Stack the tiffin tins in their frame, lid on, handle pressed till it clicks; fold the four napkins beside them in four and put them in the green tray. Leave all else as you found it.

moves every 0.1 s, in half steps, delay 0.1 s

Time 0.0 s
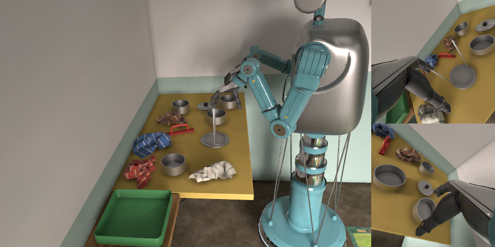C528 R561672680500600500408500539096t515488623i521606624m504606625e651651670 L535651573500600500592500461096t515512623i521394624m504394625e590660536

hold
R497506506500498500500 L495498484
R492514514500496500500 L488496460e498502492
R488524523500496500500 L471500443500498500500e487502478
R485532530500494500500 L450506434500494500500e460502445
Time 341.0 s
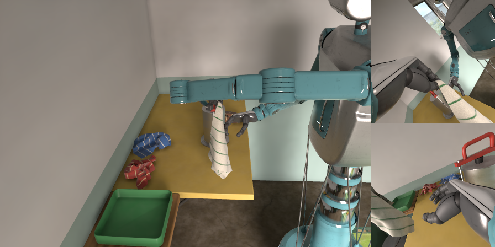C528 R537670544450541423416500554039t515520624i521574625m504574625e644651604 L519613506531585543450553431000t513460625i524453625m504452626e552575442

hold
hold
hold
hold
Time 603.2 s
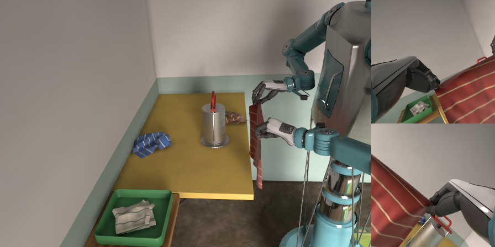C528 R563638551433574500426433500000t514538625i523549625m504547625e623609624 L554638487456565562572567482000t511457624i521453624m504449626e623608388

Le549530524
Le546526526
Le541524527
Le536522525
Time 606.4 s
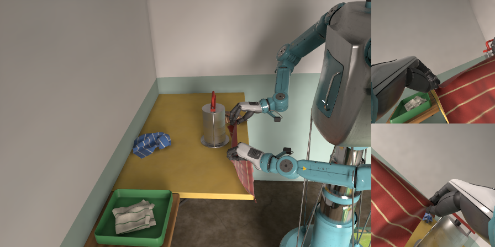C528 R538663555433574500426433500000t514538625i523549625m504547625e615612616 L529663490456564562572567482000t511457624i521453624m504449626e625632417

R472538503 L470540504
R473540505 L472540503
R473540505e483510475 L473540502
R474542504 L473540502
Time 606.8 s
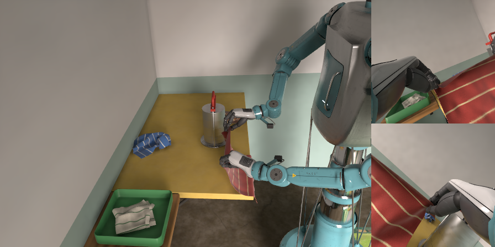C528 R532672556433574500426433500000t514538625i523549625m504547625e612615611 L523672491456564562572567482000t511457624i521453624m504449626e620634423

R474540504 L473542502
R477542504 L474544504
R477542504 L476544503
R479540503 L478538502
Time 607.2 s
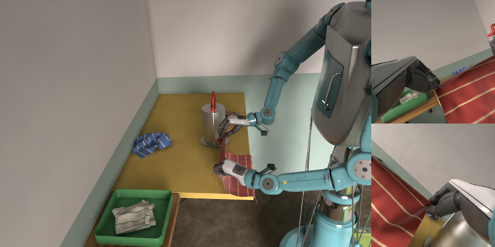C528 R526681556433574499426433500000t514538625i523549625m504547625e609618605 L517681492455564562572567482000t511457624i521453624m504449626e613635431

R485530502 L484530500
R491520501 L491520501
L497510502
R500502500
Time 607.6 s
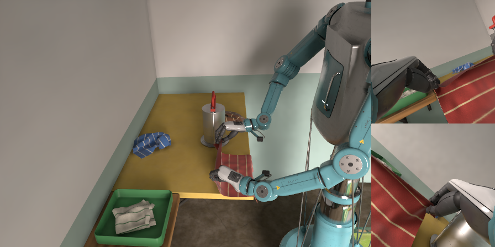C528 R522687557433574500426433500000t514538625i523549625m504547625e608621599 L514687492455564562572567482000t511457624i521453624m504449626e607635437

hold
hold
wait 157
R493500500 L493500500
R484500500 L486500499
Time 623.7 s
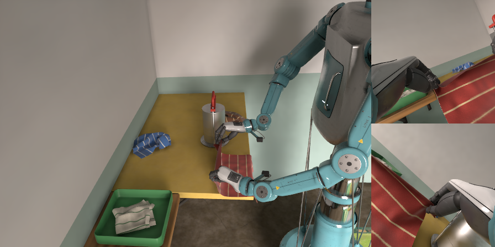C528 R522688557433574500426433500000t514538625i523549625m504547625e608621599 L514688492456565562572567482000t511457624i521453624m504449626e607635438

R477500500 L477500500
R472500500 L472500500
R470498501 L470498501
R470498501 L472500500
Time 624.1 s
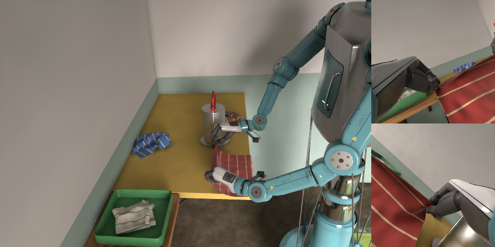C528 R517688557433574500426433500000t514538625i523549625m504547625e606621596 L508688492455564562572567482000t511457624i521453624m504449626e602633440

R472500500e481494479 L471500498
R472500500 L471500498
R477500500 L475500501
R484500500 L484502500
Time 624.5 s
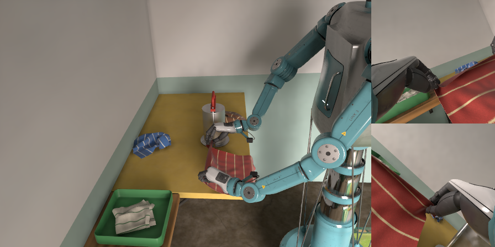C528 R511688557433574499426433500000t514538625i523549625m504547625e602619592 L502688492456564562572567482000t511457624i521453624m504449626e594629444

R493500500 L491500501
L497500499
hold
hold
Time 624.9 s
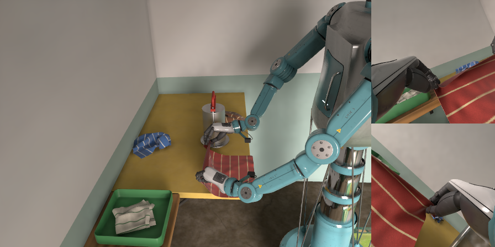C528 R509688557433574500426433500000t514538625i523549625m504547625e601619590 L501688492456565562572567482000t511457624i521453624m504449626e590627446

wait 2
R513500499 L513502499
R528502500 L528502497
R541504499 L543504498
R548504499 L550504498
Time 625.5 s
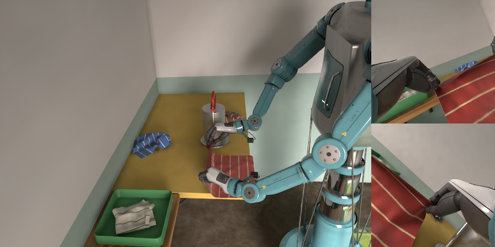C528 R513688557433574500426433500000t514538625i523549625m504547625e603620592 L505688492456565562572567482000t511457624i521453624m504449626e594630444

R552508497 L552506497
R552510497e521506520 L551508496
R552512497e519506517 L551512496
R552514497e522508513 L552514497
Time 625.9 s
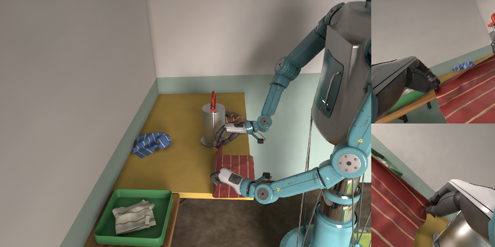C528 R525690556433574500426433500000t514538625i523549625m504547625e608621597 L516690491456565562572567482000t511457624i521453624m504449626e606634438

R552516497 L549516497
R551518496 L547518498
R546520496 L546518499
R545520497 L543518498
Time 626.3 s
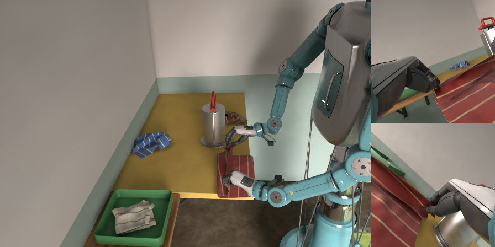C528 R535693555433574500426433500000t514538625i523549625m504547625e613623599 L526693491456565562572567482000t511457624i521453624m504449626e616637436

R541520499 L539520495
R538520498 L537522496
R536524497 L536524497
R535524496e510510489 L533524497e517504513
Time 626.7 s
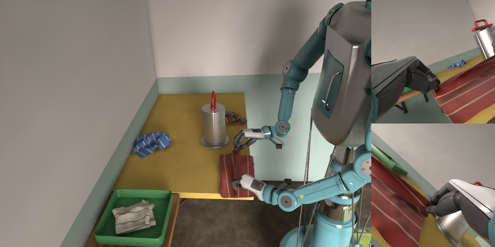C528 R544698555433574500426433500000t514538625i523549625m504547625e618626599 L535698490455565562572567482000t511457624i521453624m504449626e622638436

R531520498 L528520497
R525518499 L525518499
R522518498 L522516498
R521516497 L520516498
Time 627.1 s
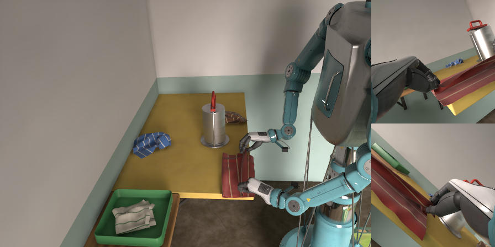C528 R550702554433574499426433500000t514538625i523549625m504547625e620628597 L541702489455564562572567482000t511457624i521453624m504449626e625638438

R516512500 L515514498
R512508500 L509510499
R506504499 L504504500
R502502499
